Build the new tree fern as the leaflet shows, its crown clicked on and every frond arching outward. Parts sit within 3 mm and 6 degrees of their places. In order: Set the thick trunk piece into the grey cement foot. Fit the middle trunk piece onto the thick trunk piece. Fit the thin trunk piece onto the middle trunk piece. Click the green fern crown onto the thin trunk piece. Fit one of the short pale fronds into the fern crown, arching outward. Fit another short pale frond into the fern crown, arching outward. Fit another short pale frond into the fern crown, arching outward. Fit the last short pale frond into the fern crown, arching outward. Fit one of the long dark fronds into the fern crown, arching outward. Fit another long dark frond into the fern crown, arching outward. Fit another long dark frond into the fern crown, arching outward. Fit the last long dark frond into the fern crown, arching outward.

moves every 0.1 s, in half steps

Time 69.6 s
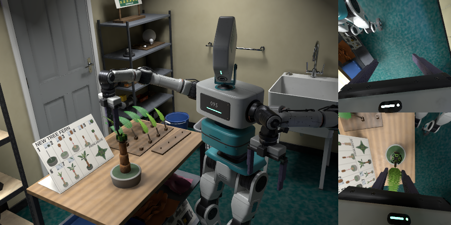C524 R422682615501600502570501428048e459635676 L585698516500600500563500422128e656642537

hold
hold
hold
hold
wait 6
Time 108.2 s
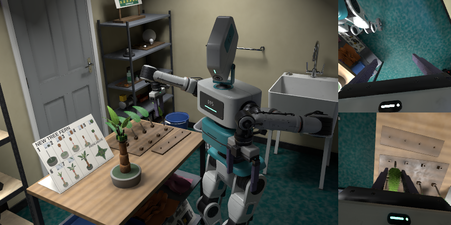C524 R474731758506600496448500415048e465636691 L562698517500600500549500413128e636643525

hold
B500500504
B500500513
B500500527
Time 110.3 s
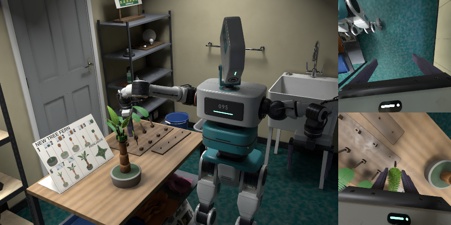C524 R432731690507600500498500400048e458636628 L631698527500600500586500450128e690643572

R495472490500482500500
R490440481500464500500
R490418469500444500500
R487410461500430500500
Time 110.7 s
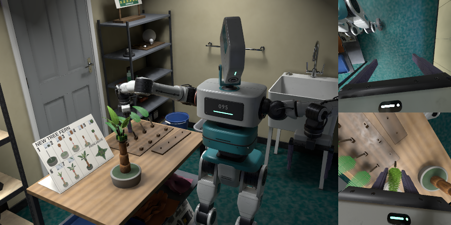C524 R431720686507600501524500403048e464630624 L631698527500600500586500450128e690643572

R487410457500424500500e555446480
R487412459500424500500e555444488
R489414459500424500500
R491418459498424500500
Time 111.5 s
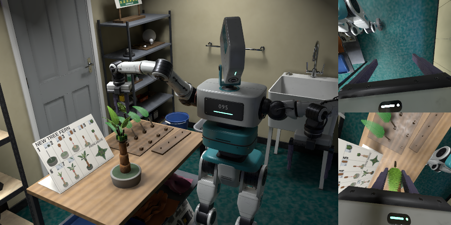C524 R427683667500600506599501486048e488609621 L631698527500600500586500450128e690643572

R497428458498426498500e542462519
R499430460500424498500e540464523
R501434458498424500500
R503438458498424500500
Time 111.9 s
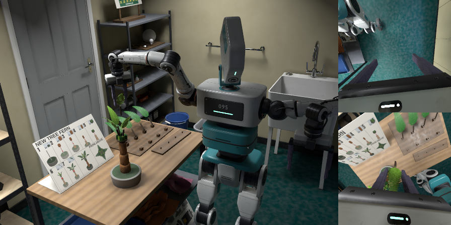C524 R426667658498600505590500543048e497601626 L631698527500600500586500450128e690643572

R505440460498424500500
R505442460498424498500e528474530
R507446459498426498500e525476532
R509452459498426500500e522480530
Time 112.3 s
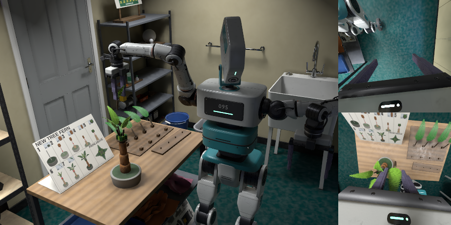C524 R428654649496600503552500585048e503596632 L631698527500600500586500450128e690643572

R511458459498426500500e520482529
R513462461500428498500e516484527
R513470463500432498500
R513478467498436498500
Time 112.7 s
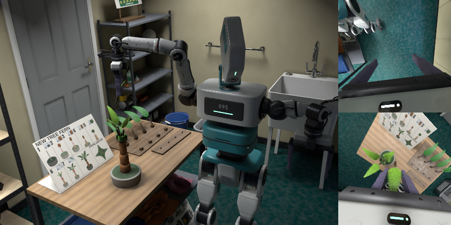C524 R431645640496600500499500600048e507593637 L631698527500600500586500450128e690643572

R514488471498442498500e510498501
R512496473500448500500e510502493
R512506475500454500500
R512516477500456500500
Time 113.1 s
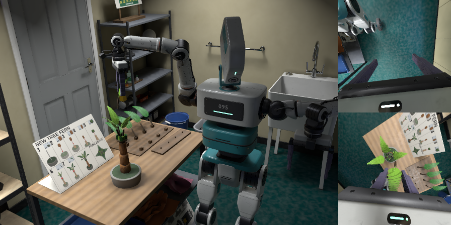C524 R434644634497600498459500591048e510592638 L631698527500600500586500450128e690643572

R512536477500456500500e515504485
R514562477500456498500e516508477
R511590481500468498500
R505606490500482500500
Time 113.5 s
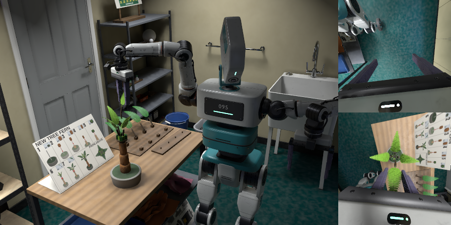C524 R436658630498600498433500574048e513593634 L631698527500600500586500450128e690643572

R502598498500492500500
R502576500
R500542500
R500512500500500502500
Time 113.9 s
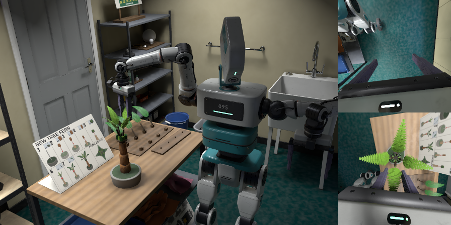C524 R437674629498600498431501572048e512595631 L631698527500600500586500450128e690643572

hold
hold
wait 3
R498500502
hold
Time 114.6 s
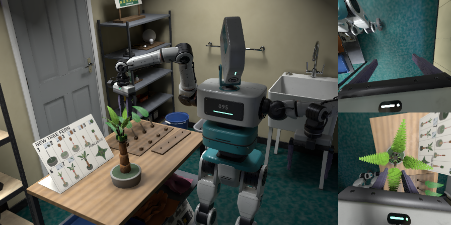C524 R437674629498600498431500572048e512595631 L631698527500600500586500450128e690643572

hold
hold
R502502498
R502506498
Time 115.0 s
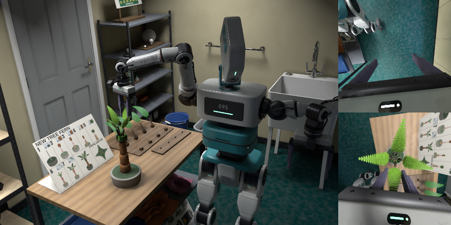C524 R437675629498600498431500572048e512595631 L631698527500600500586500450128e690643572

R500512498
R500516498
R500520500
R500524500
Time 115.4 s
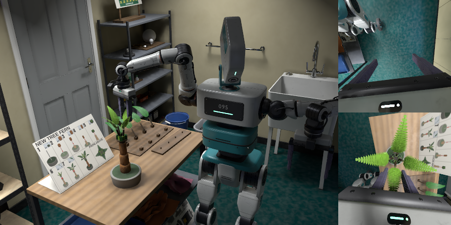C524 R437679629498600498431500572048e512596630 L631698527500600500586500450128e690643572

R500524500e494498504
R500518500e496498504
R500510500
hold
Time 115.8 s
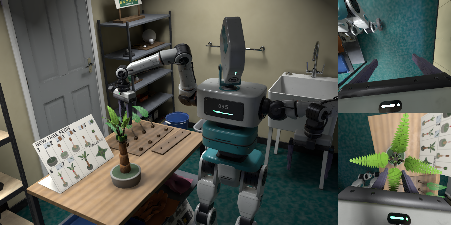C524 R437682629498600498431500572048e511596630 L631698527500600500586500450128e690643572

hold
R500500500500500500513
hold
hold
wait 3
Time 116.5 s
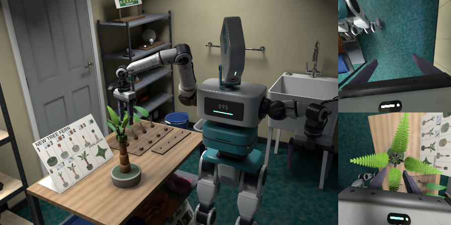C524 R437682629498600498431500572061e511596630 L631698527500600500586500450128e690643572

hold
hold
R500460500
R500418502
R498404504500506500500
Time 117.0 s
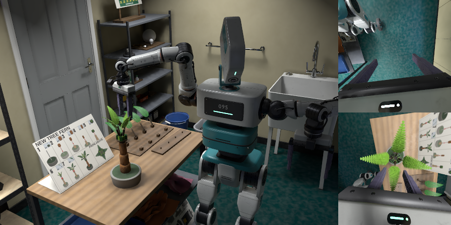C524 R437670629497600497431500572061e513595631 L631698527500600500586500450128e690643572

R497412510500514498500
R491438519498526498500
R488464527498538498500
R487484535500550496500e478502504
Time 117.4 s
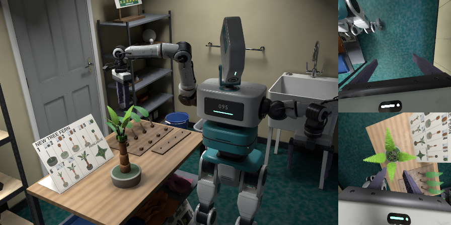C524 R435658634498600497450502586061e512594633 L631698527500600500586500450128e690643572

R483496541500558496500
R481506546500566496500
R480512550500570496529
R480518552500574496500
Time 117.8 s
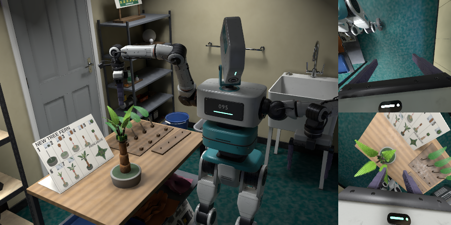C524 R430660644500600497499503600061e505596632 L631698527500600500586500450128e690643572

R480524554500576496500e461512495
R480530556500576496500e460512497
R480532556500578496500e456516495
R480534556502578496500e453522494
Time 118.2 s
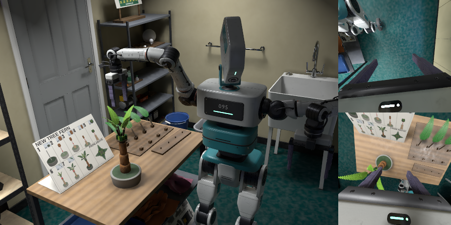C524 R426666657501600496556503583090e496599631 L631698527500600500586500450128e690643572

R482538556502578496500e452524496
R482540556502578496500e450526498
R482540556504578496500e448528502
R482542556504578494500
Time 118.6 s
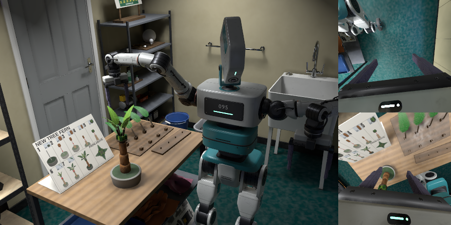C524 R422675669503600496593499536090e484605630 L631698527500600500586500450128e690643572

R482542554502578494500
R484544553502578496500
R484546555504578496500
R486548555504578496500e447536518
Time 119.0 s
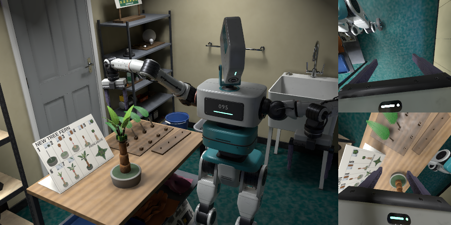C524 R418685681505600495597494476090e471613633 L631698527500600500586500450128e690643572

R486550555504578494500e450536524
R486550555504578494500e450542526
R486550555506580496500e452546528
R486552555506580496500e456546529
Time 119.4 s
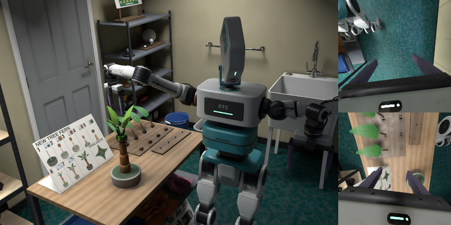C524 R415696693506600495565492425090e460622639 L631698527500600500586500450128e690643572

R488554555506578496500e456546533
R488556555506578494500e461546537
R488556553506578494500
R490558553506578496500
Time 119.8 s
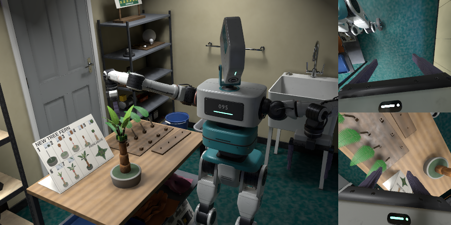C524 R412709706508600495511494401090e451633647 L631698527500600500586500450128e690643572

R490560555506578496500
R490564555506578496500
R490566551506574496500
R493554537506554496500
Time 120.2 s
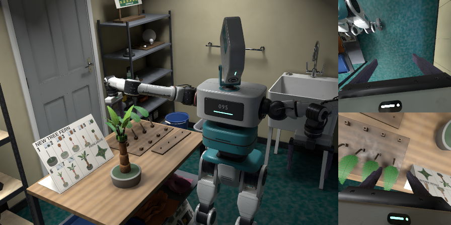C524 R410723717510599494455499411090e445644658 L631698527500600500586500450128e690643572

R498536520504530498500
R499518508502512500500
hold
R500500500500500502500
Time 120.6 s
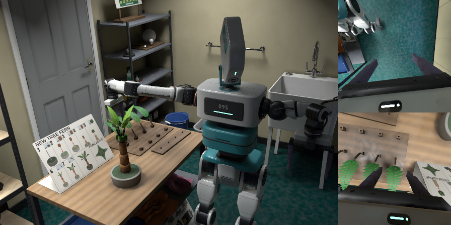C524 R410727719510599494448500415090e444647661 L631698527500600500586500450128e690643572

hold
hold
R490530505500498500500
R481560508
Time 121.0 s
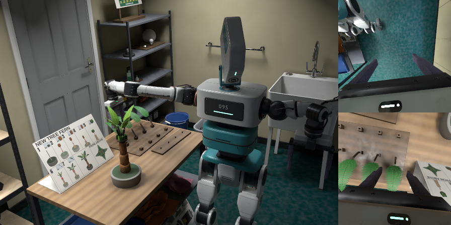C524 R408731719509599494448500415090e443648661 L631698527500600500586500450128e690643572

R483566509
R488556505502500500500
R496538502
R498522502500500500478
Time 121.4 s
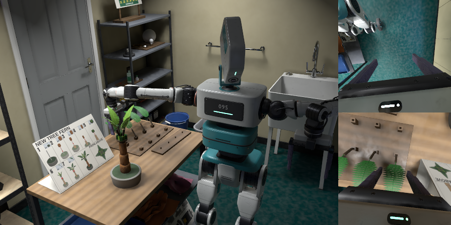C524 R406742720510599495448501414090e442654665 L631698527500600500586500450128e690643572

R500512500
R500506500
hold
hold
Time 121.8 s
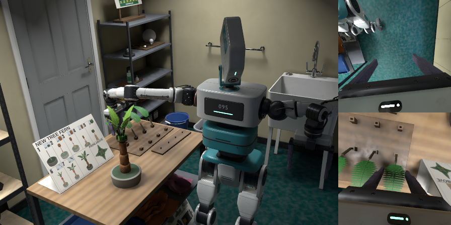C524 R406743720510599495448500414078e442655666 L631698527500600500586500450128e690643572

hold
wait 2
R500478500
R498456498
R497446492
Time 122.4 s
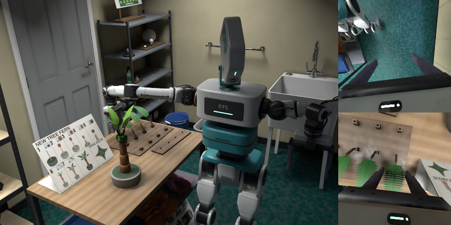C524 R406737720510599495448500414078e442653665 L631698527500600500586500450128e690643572

R497448486
R492460469
R487474457
R492488469
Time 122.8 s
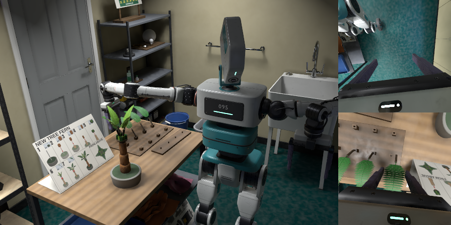C524 R404729713510599495448501414078e443649659 L631698527500600500586500450128e690643572

R499498490500500500500
hold
R500500500
R498492500
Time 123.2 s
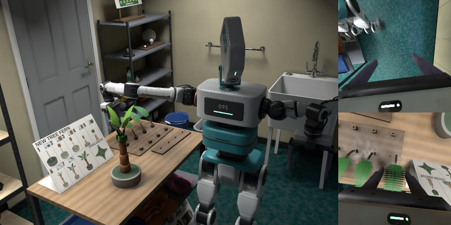C524 R404729713510599495448500414078e444649658 L631698527500600500586500450128e690643572

R498454500
R500414500
R502396498
R502400500
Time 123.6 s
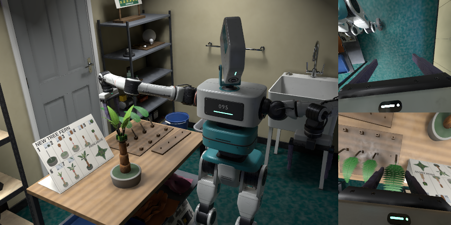C524 R404710713509599495448500414078e445643658 L631698527500600500586500450128e690643572

R500440500
R500482500
hold
hold
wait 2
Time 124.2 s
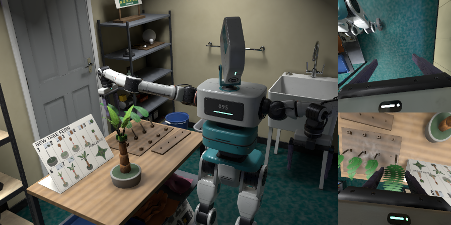C524 R404705713510599495448500414078e446640658 L631698527500600500586500450128e690643572

R501486490500494500500
R506468473500486500500e510476477
R514444445500470500500
R520428418500454500500
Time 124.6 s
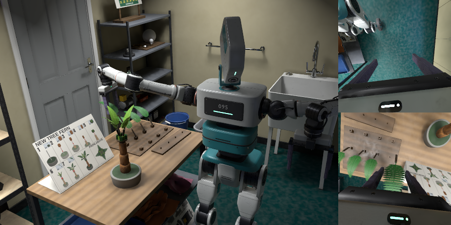C524 R406698707510599496459500409078e448635652 L631697527500600500586500450128e690643572

R523422402502448500500
R522424400502446500500
R524428398500444500500
R524430396498444498500e561458435
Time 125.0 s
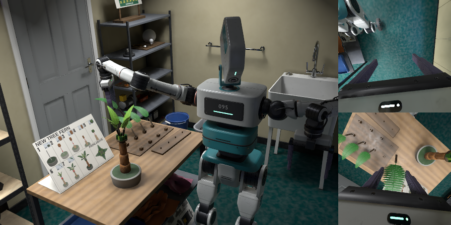C524 R411682685509600501500501400078e459627634 L631698527500600500586500450128e690643572

R524432394498442498500e572446448
R522434394498442500500e573452454
R524436394498442500500e567466459
R524438392500442500500e568464469
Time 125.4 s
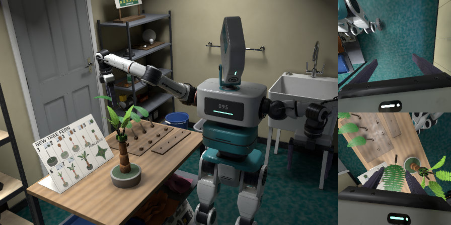C524 R416667661507600504543501410078e475618623 L631698527500600500586500450128e690643572

R522440390500442500500e569462479
R524442390498440500500e559472483
R524446390496440500500e554472494
R523452386496438500500e548474498
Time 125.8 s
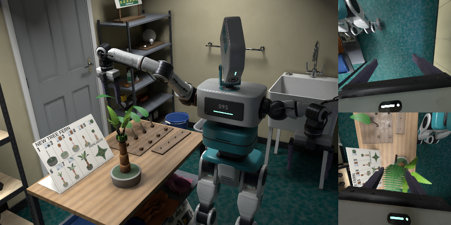C524 R422654637504600507579501438078e489611619 L631698527500600500586500450128e690643572

R523458386498438500500e536486495
R523468386498440500500
R522484396498446500500
R517504412496454500500
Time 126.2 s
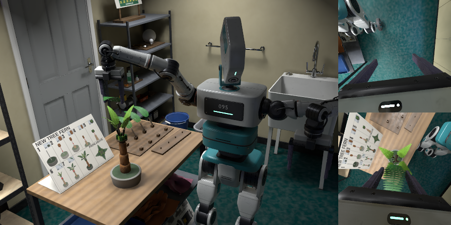C524 R427647612500600508598501480078e495610617 L631698527500600500586500450128e690643572

R513522439496466498500
R507538461498478498500
R502568480500490500500
R501592492e532522467
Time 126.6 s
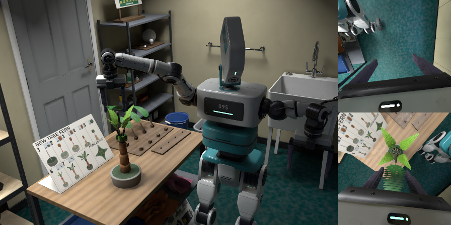C524 R429656602500600507600500498078e499613612 L631698527500600500586500450128e690643572

R502592498
R500574502
R500542502
R500512500
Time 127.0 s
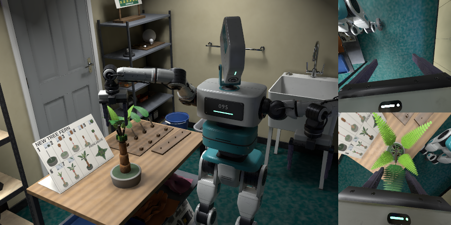C524 R429672602500600507600500498078e503617607 L631698527500600500586500450128e690643572

hold
hold
R498502498
R496506496
